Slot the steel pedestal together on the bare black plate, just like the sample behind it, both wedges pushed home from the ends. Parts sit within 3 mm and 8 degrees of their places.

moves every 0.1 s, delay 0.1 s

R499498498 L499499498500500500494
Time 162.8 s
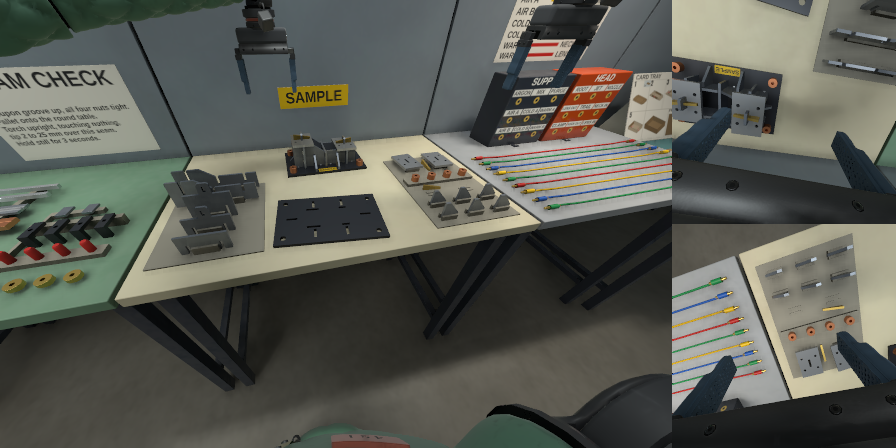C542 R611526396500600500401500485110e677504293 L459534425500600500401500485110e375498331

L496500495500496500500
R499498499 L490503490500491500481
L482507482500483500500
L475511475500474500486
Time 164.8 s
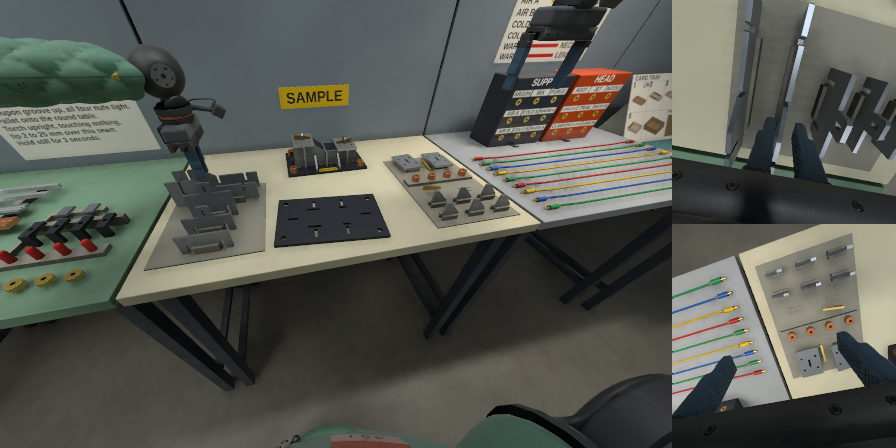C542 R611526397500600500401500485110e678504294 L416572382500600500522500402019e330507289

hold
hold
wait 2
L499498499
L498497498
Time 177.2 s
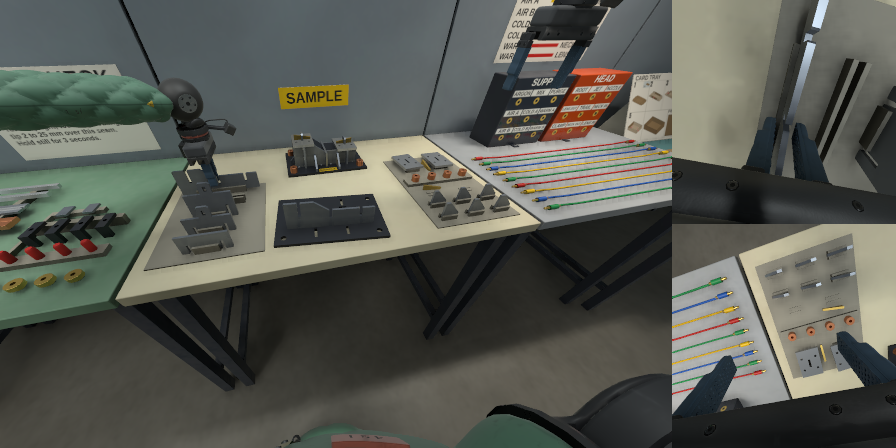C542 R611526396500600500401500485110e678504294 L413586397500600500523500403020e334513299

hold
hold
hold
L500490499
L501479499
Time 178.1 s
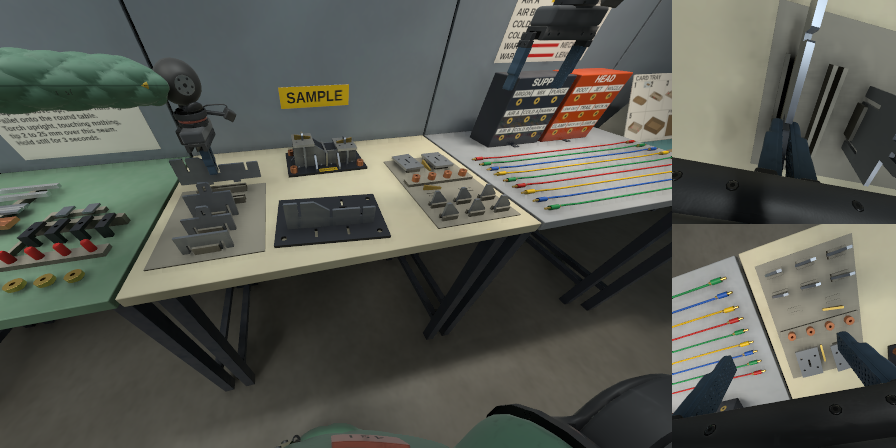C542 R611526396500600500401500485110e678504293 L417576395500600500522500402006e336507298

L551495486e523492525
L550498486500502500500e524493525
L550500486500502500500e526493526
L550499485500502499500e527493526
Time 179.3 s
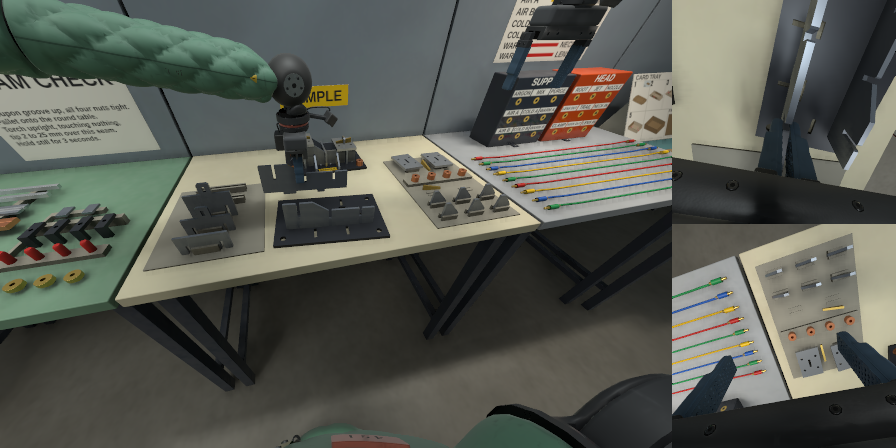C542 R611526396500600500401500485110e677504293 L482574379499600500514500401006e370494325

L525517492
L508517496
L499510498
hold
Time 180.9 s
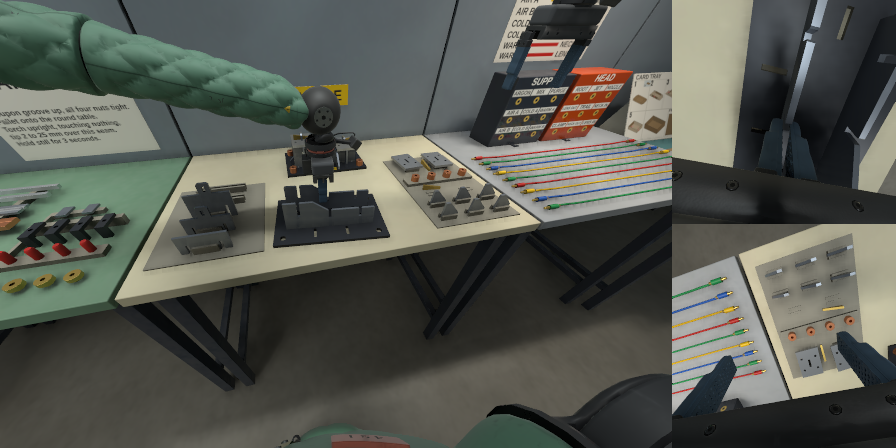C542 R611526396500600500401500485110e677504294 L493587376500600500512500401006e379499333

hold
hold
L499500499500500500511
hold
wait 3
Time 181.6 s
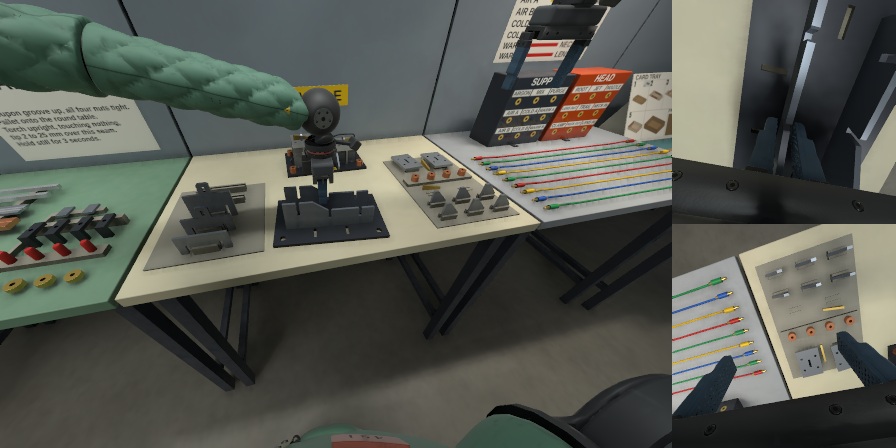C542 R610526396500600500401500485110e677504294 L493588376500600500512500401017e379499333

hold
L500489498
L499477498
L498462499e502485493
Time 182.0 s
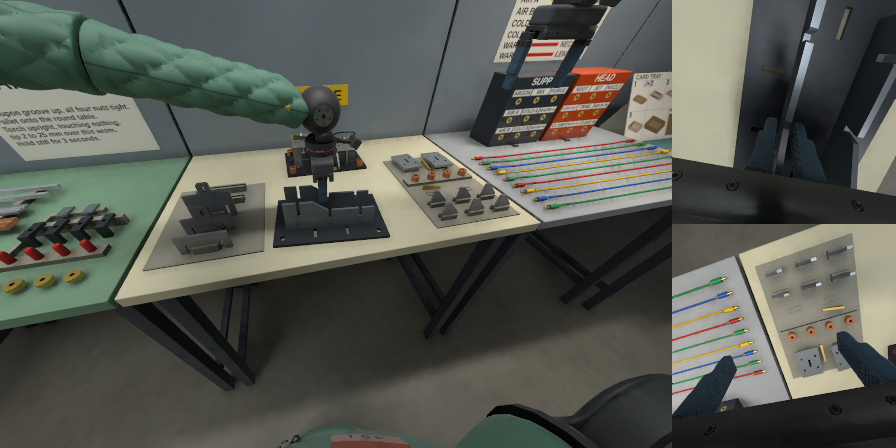C542 R611526396500600500401500485110e677504294 L493585376500600500512500401017e379498333

L495453497e499481489
L483456489501499500500e487484483
L468468480e473492477
L456481475500498500500e463498472
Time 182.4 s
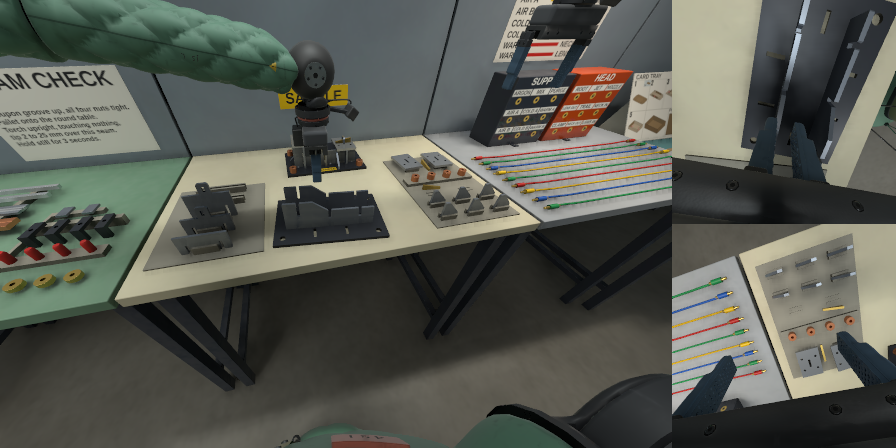C542 R610526396500600500401500485110e676504294 L488568373499600501513501401017e375490327

L452492472499498500500e460504471
L451496471499498500500e459507469
L452498471500498500500e460509468
L452499472500497500500e460511465
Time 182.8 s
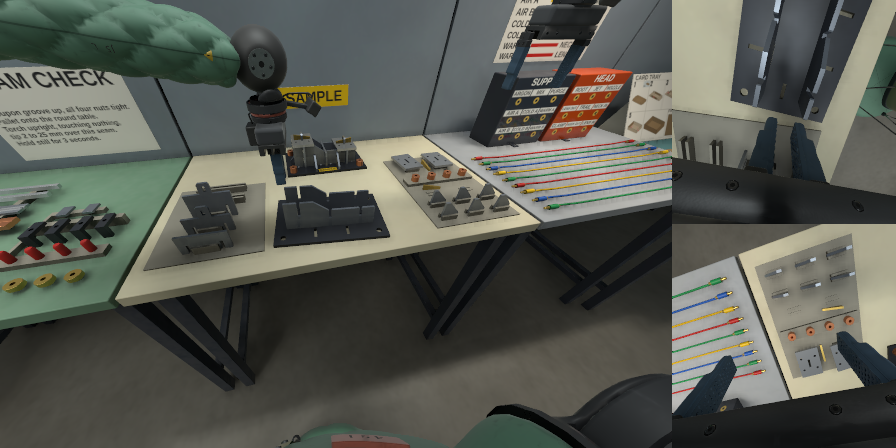C542 R611525396500600500401500485110e677504294 L469564362500600500515500401017e357490312

L452498471e461513463
L451498471499498501500e462516462
L451499471499498501503e464517460
L452502472500498500500e465520458
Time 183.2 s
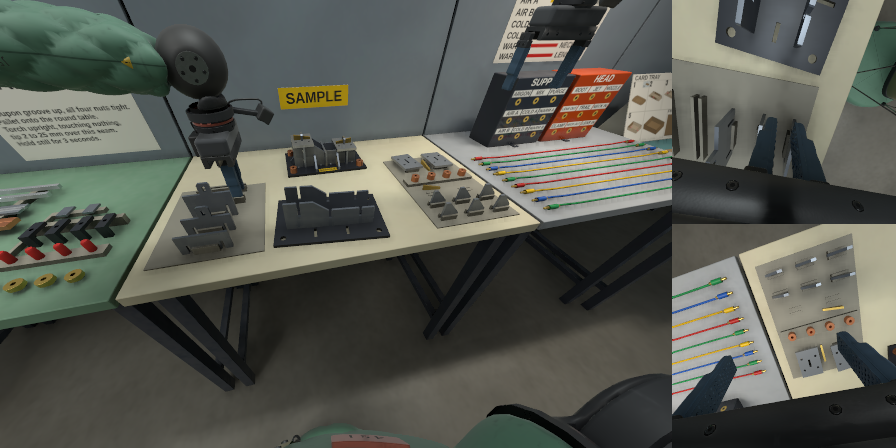C542 R611526397500600500401500485110e677504294 L449564350500600500519500402017e339495294

L454507473500498500500e467523459
L461519477500498500500e474526468
L473531484e482526482
L486532492499499501500e490519496
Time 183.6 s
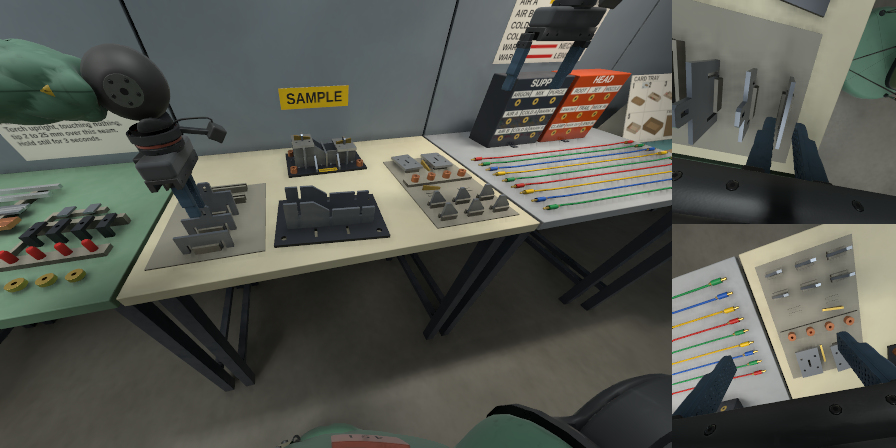C541 R611525397500600500401500485110e678504295 L431570341500600501521501402020e325505276

L495526497e498511505
L500513499
L500503498
hold
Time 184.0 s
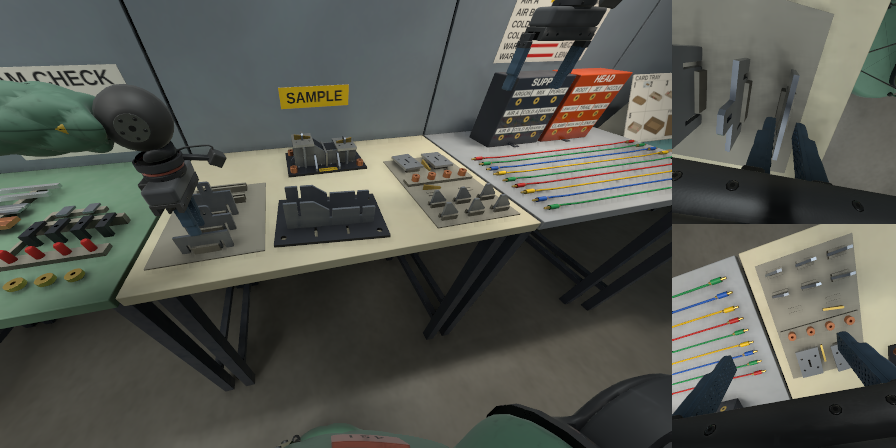C542 R611526397500600500401500485110e677504294 L429579339499600500522500402020e322510274

hold
L499504499
L499510500
L499515500
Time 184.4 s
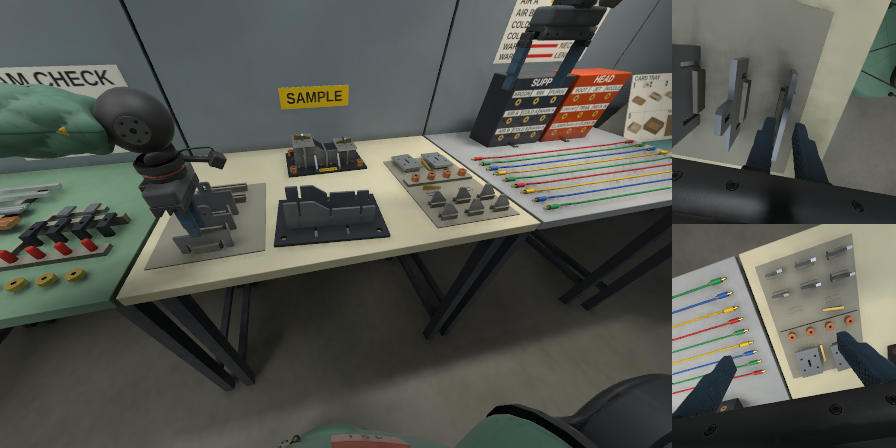C542 R611525397500600500401500485110e677504294 L429581339499600500522500402020e322510275

L499517499
L499515499
L499511499
L499506499
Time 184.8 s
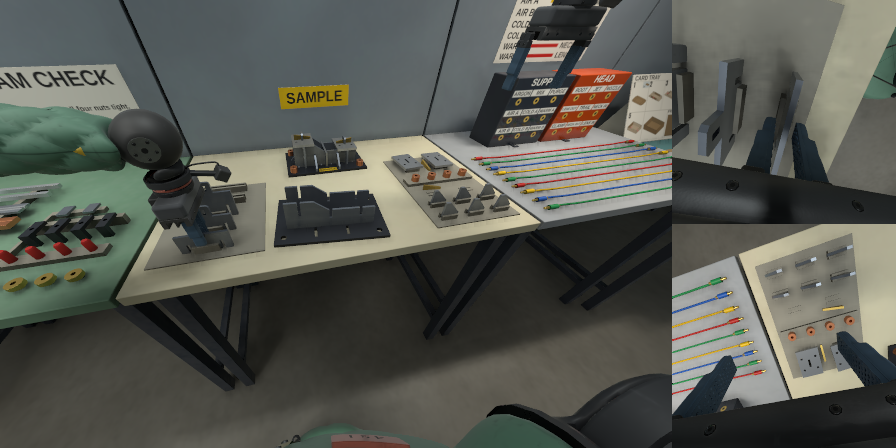C542 R611525397500600500401500485110e677504294 L429588339499600500522500402020e322513276

hold
hold
L500499499500500500480
hold
L499499499
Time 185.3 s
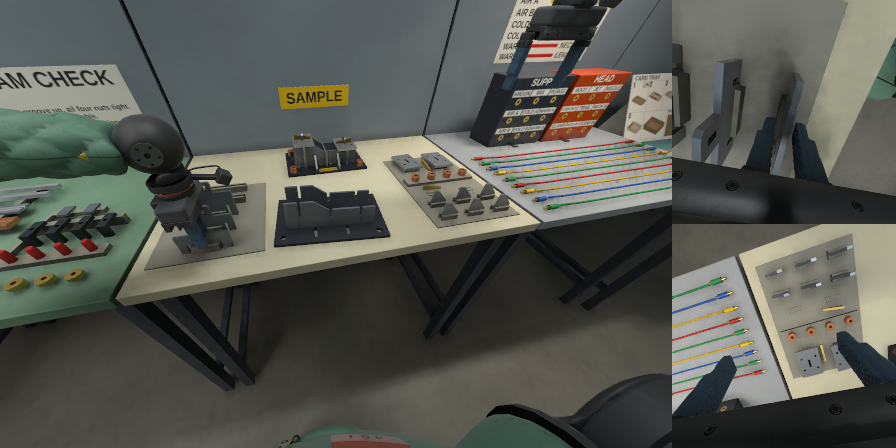C542 R611525397500600500401500485110e677504294 L429589339499600500522500402020e322514277

Le501497502
hold
hold
hold
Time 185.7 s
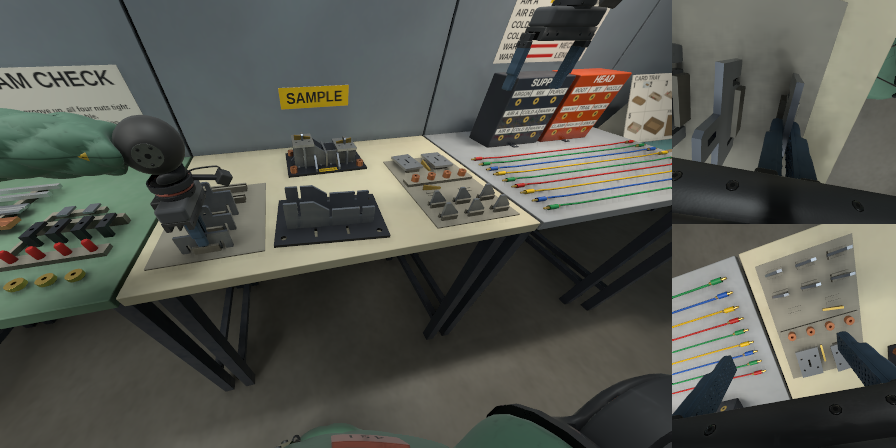C542 R611526397500600500401500485110e677504294 L429589339499600500522500402006e322514277

L500490499
L501479500500499499500
L510469503501494500500
L522465508500487500500e518474520
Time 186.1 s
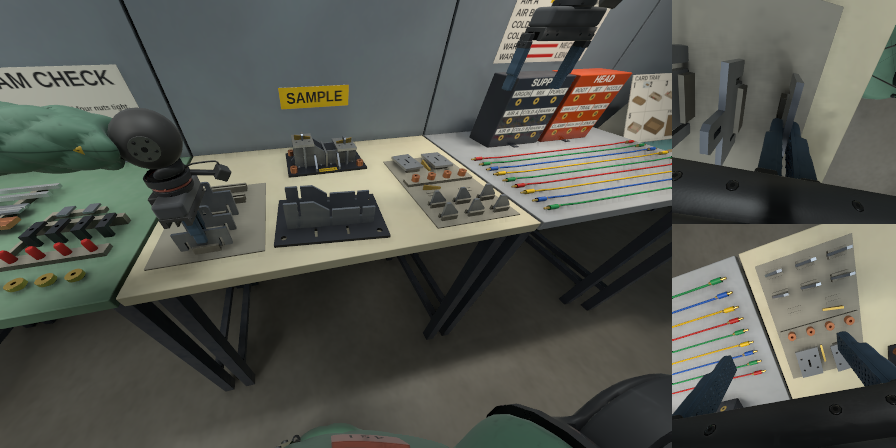C542 R611526397500600500401500485110e678504294 L429585339500600500523500403006e322512276

L534469514500479500500e528467532
L542476517500474500500e535467540
L545483517500473500500e538470541
L546484518500472500500e541471540
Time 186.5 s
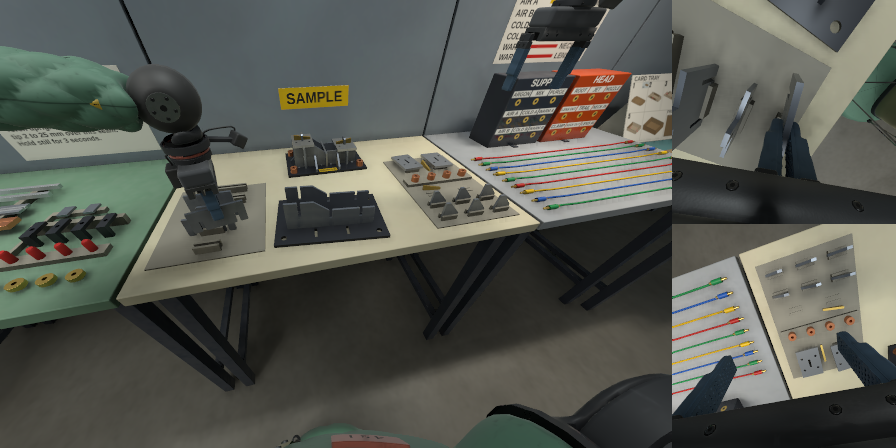C542 R611526397500600500401500485110e677504294 L442574345499600499549500413006e332500287

L546484518500471500500e543472538
L544484517501472500500e543474534
L544484518501473499500e545475531
L545484518500473499500e547476529
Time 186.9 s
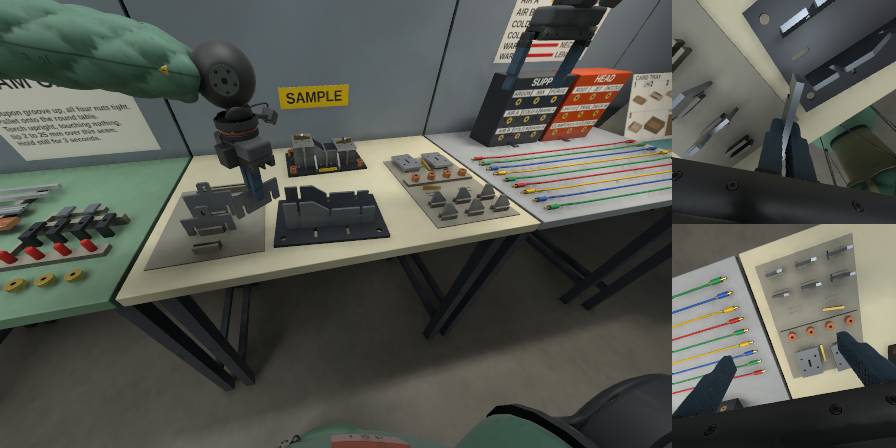C542 R611526397500600500401500485110e677504294 L462567353499600499580500441006e350487302

L546484518500471500500e550475527
L544485518501472500500e550478525
L545488518501472500500e551481524
L543496517500473500500e551485524
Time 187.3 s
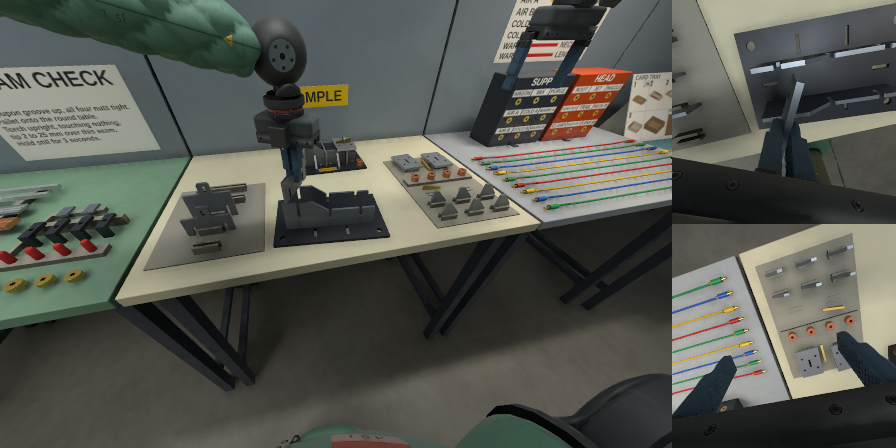C542 R611526396500600500401500485110e677504294 L482561361499600499598500478006e370475311

L534513513500478500500e543495524
L521528509501486499500e530506523
L508532504e517512519
L501524500
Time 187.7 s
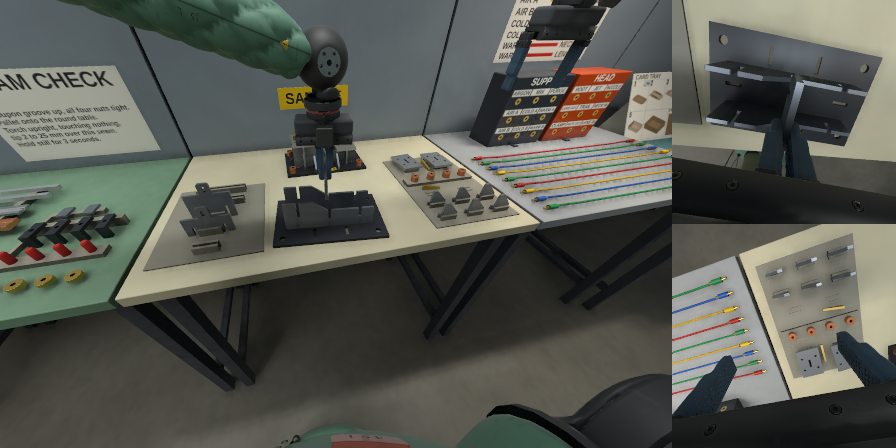C542 R610526396500600500401500485110e676504294 L497567367499600499600501510006e386471320

L498511498500500500500
L499501498
hold
hold
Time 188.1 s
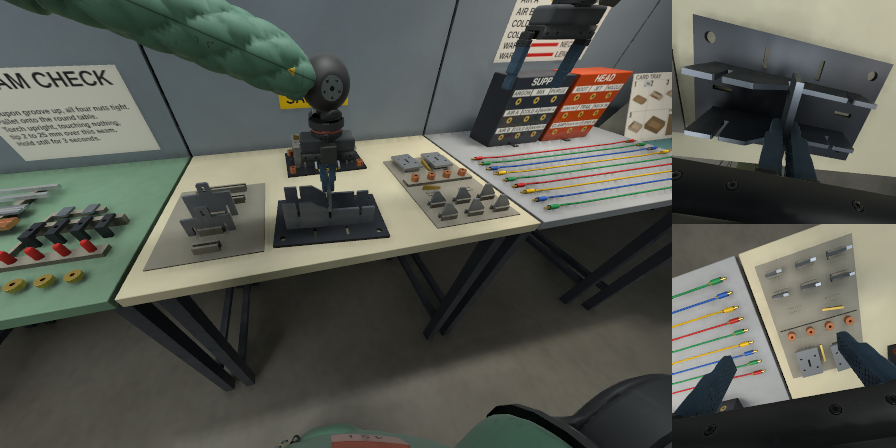C542 R610526396500600500401500485110e677504294 L497573367500600499599500511006e388473322

L498504500
L498509500501500499500
L499512500
L499512499
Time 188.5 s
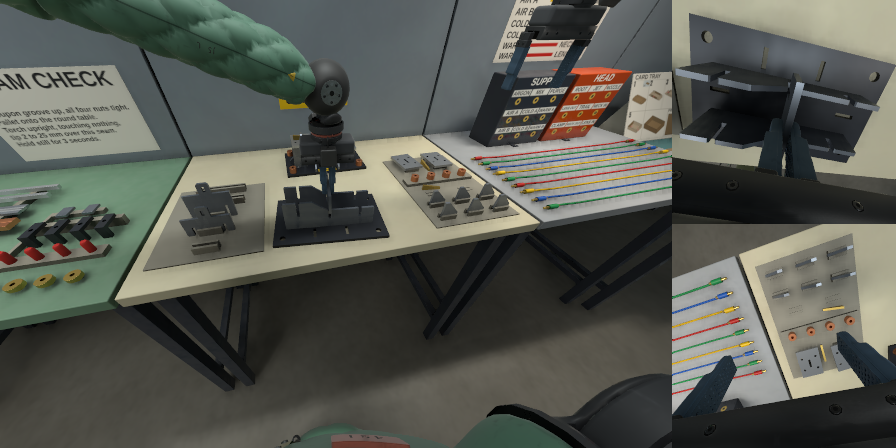C542 R610526396500600500401500485110e677504294 L497576368500600499599500511006e388474323

L499512498
L499512498
L499514499
L499516499
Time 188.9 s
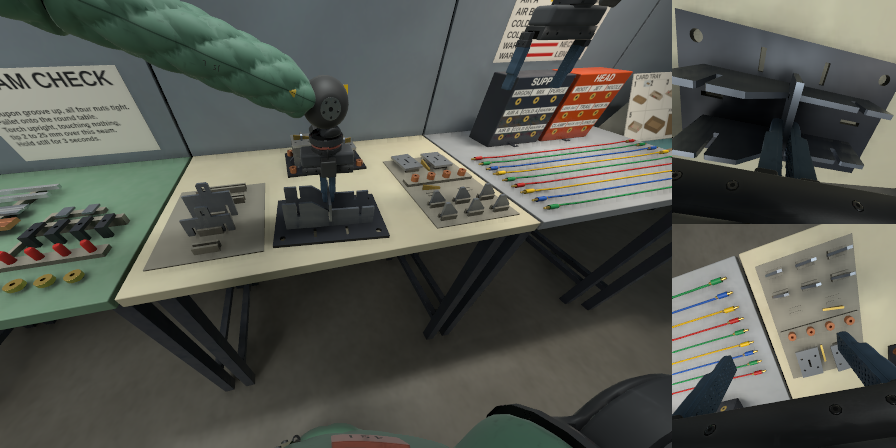C542 R610526396500600500401500485110e677504294 L497581368501600500599499511006e388477325

L499514499
L499509499
hold
hold
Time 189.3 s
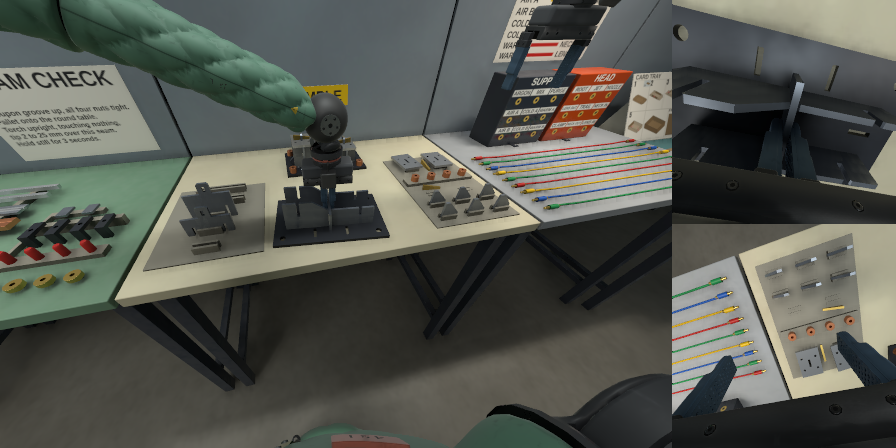C542 R610526396500600500401500485110e677504294 L497588368501600499599499511006e389479327

hold
hold
L499501499500500500511
hold
hold
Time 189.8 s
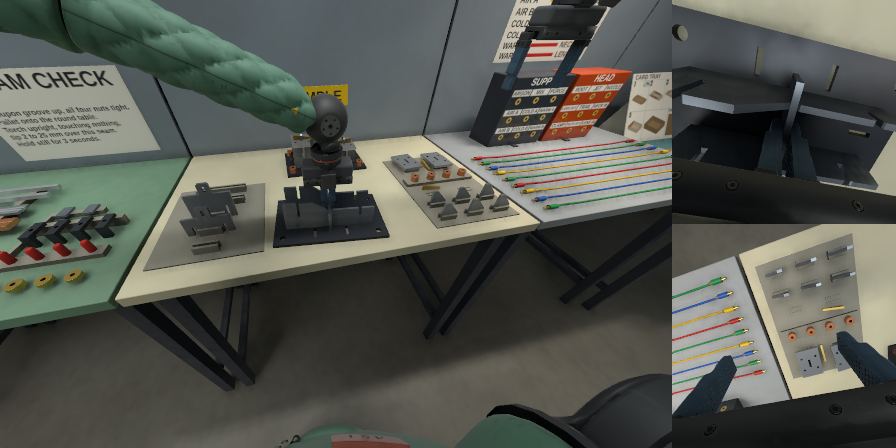C542 R610526396500600500401500485110e677504294 L497588368501600499599500511007e389479328

hold
L500498499
hold
hold
hold
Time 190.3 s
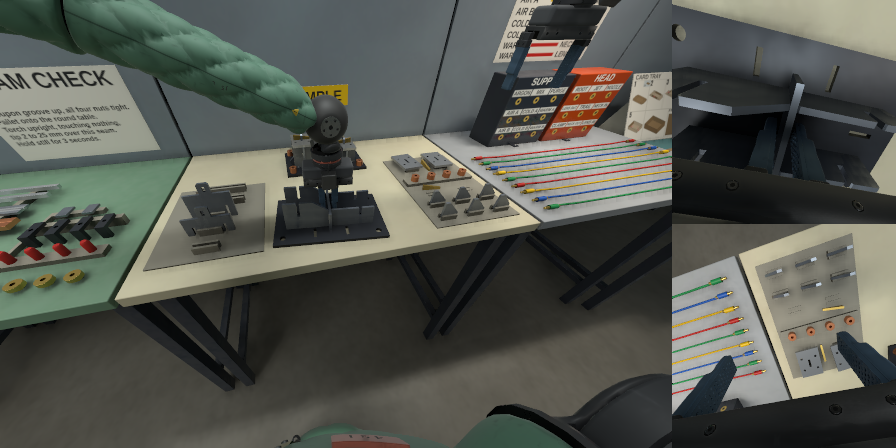C542 R610526396500600500401500485110e677504294 L497589368500600499599500511017e389480328

hold
L499489499
L498479499
L494465499501503500500e495490490
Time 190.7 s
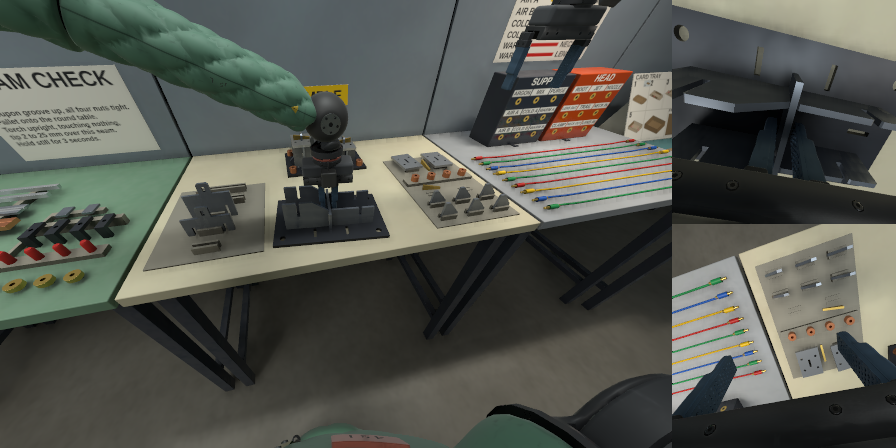C542 R610526396500600500401500485110e677504294 L497586368500600499599500511017e389479327

L487459498500507500500e487491486
L472461499500515500500
L459471499500522500500
L451479500500526500500
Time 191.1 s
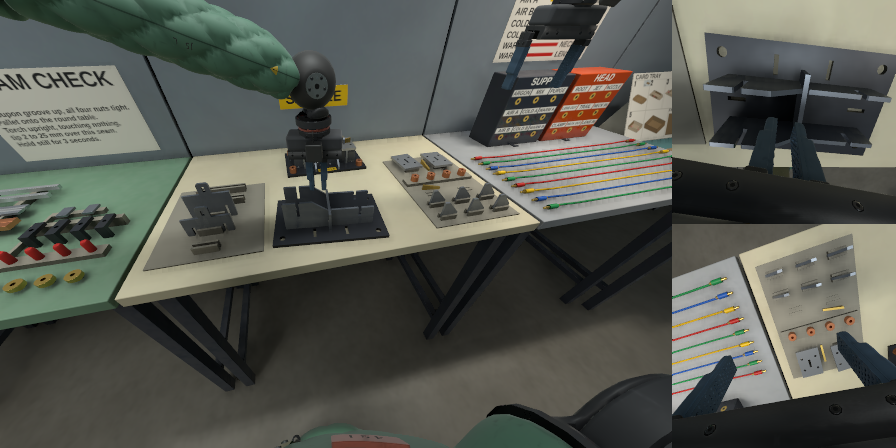C542 R610526396500600500401500485110e676504294 L489571368500600500600500495017e381475320

L449484499500528500500e457519482
L449487499500528501500e459519481
L448487499500529501500e460521479
L449487499500529500500e462522478
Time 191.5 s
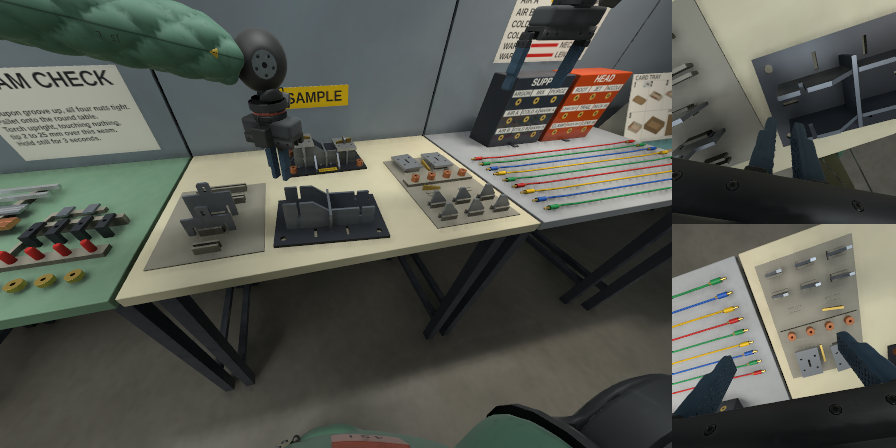C542 R611526396500600500401500485110e677504294 L468565368500600500590500456017e361482310

L449487499500528500500e464522478
L449487499500528501500e467521478
L447488499500529501503e468522476
L449488499500528500500e471522476
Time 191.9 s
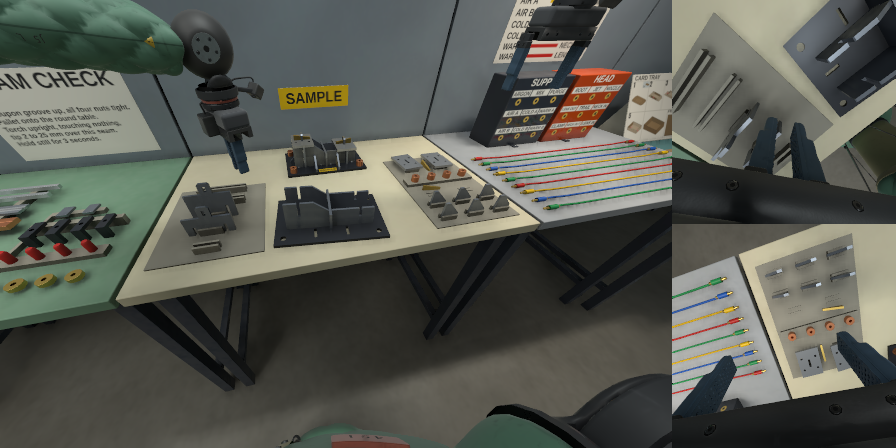C542 R611526396500600500401500485110e677504294 L446560368500600500563500422017e344491298

L450490499500527500500e474522477
L454502499500525501500e477523481
L461515499500522501500e482524487
L477521499500513500500e489518495
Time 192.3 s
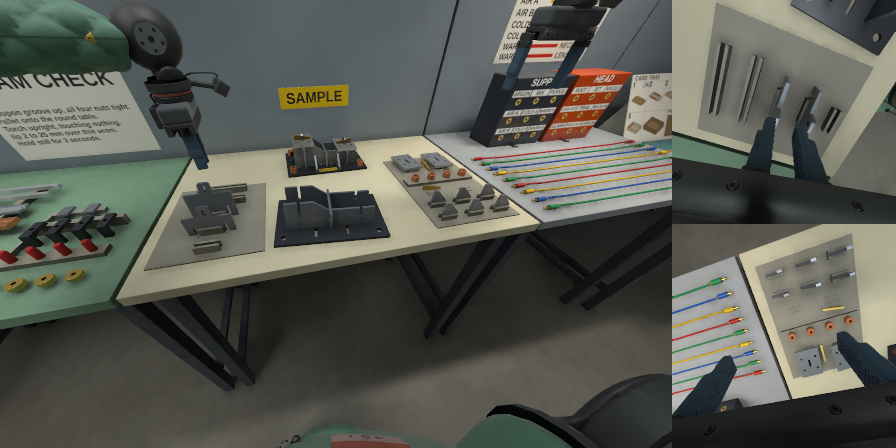C542 R611526397500600500401500485110e677504294 L426559368500600500529500404020e332500286

L492519499500504500500
L499511499
hold
hold
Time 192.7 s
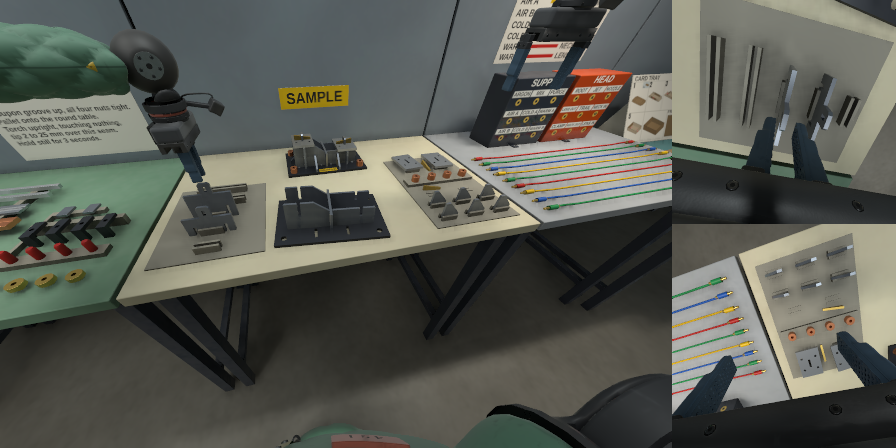C542 R611526397500600500401500485110e678504294 L422566368500600500522500402020e328506284

hold
L499507499
L500516499
L500522499
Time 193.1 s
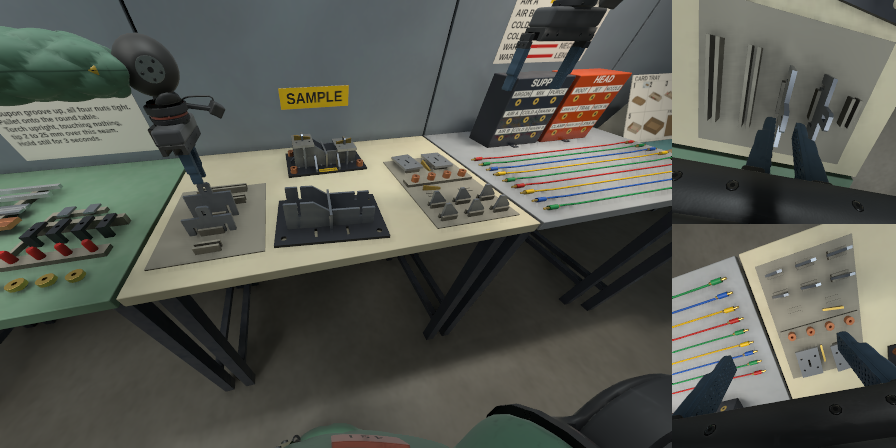C542 R611526397500600500401500485110e677504294 L422568368500600500522500402020e328506284

L499524499
L499523498e501508507
L499519498
L500510499
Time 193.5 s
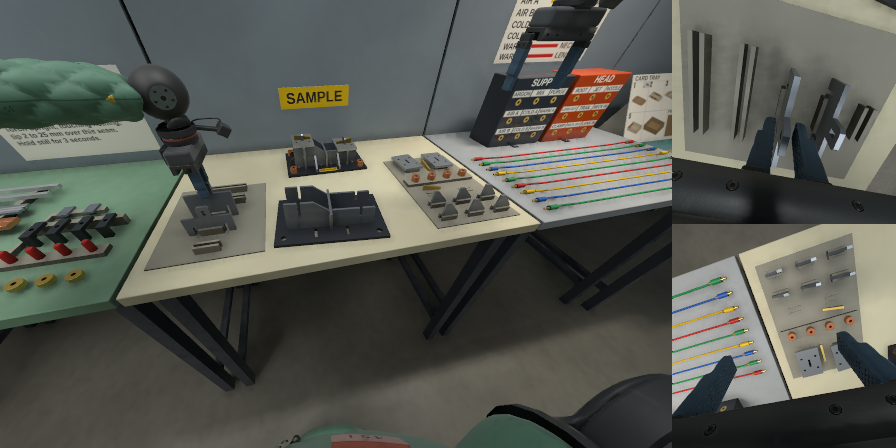C542 R611526397500600500401500485110e678504294 L422578368500600500522500403020e327510286

hold
hold
L499499499500500500480
hold
hold
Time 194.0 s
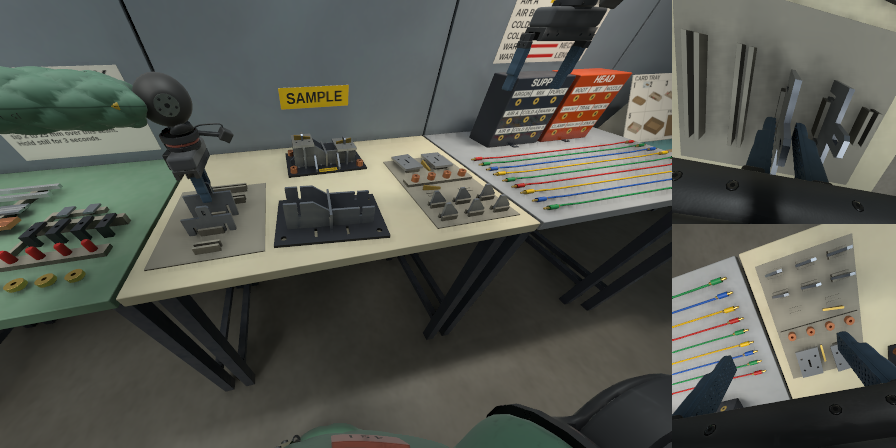C542 R611526397500600500401500485110e678504294 L423580368500600500522500403020e327511286

hold
hold
hold
L499488498
L502477498500498500500
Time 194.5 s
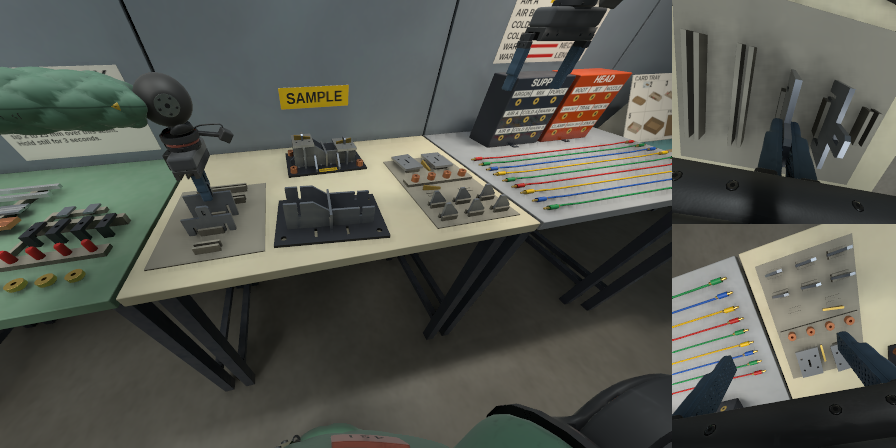C542 R611526397500600500401500485110e678504294 L423580368500600500522500402006e327511286

L515466498500489500500e512480508
L529462497500479500500
L539465497500472500500
L545473497500467500500
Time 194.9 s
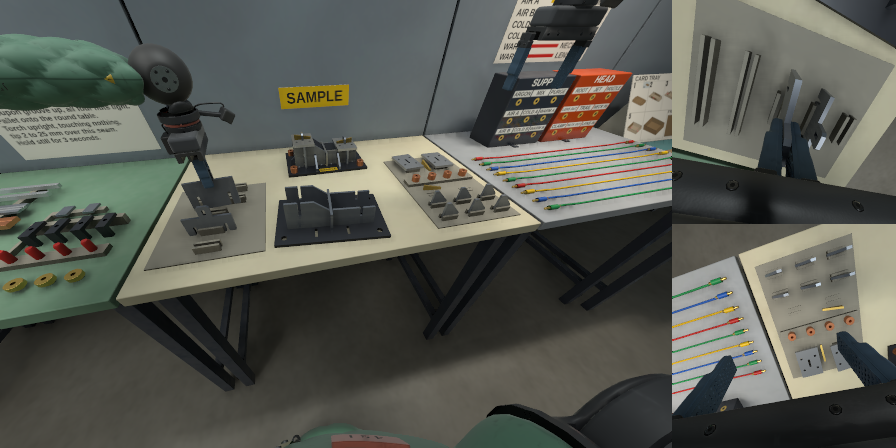C542 R611525396500600500401500485110e678504294 L429568368500600500537500407006e332503288

L546480497500466500500e533470526
L545481497500466500500e535468523
L545480497501465500500e537468522
L545480496501465500500e539469521
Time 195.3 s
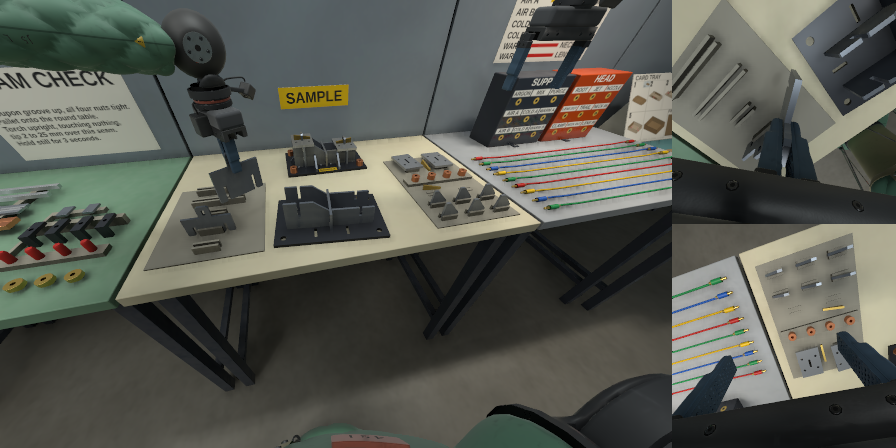C542 R611526397500600500401500485110e677504294 L448559367500600499577500436006e344490297

L545481496500466500500e540469519
L545483497500466500500e542470518
L544491497500467500500e543473518
L539501497500470500500e540479517
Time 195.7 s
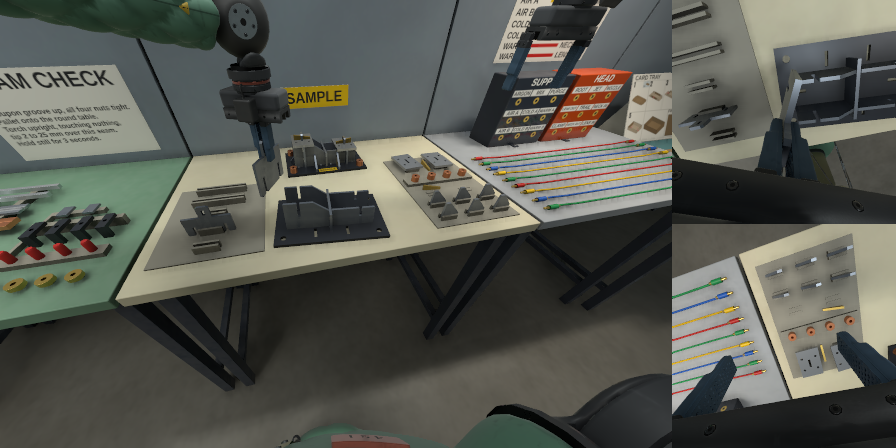C542 R611526396500600500401500485110e677504294 L465553366499600499597500476006e360476303

L524511498501481499500
L508517498
L498512498500499499500
hold
